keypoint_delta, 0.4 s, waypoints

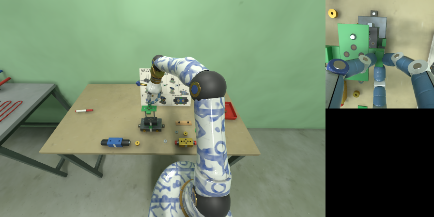R -74 518 522, -23 97 -9, 45 19 87, 8, tips 0 -13 147, 11 6 147, -9 5 145. Base. Head 0 48. Camera 731, 0 74 67, 100 0 0

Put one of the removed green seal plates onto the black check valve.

R500561500504501507497498494t501515492i486484489m508494495 B500500500
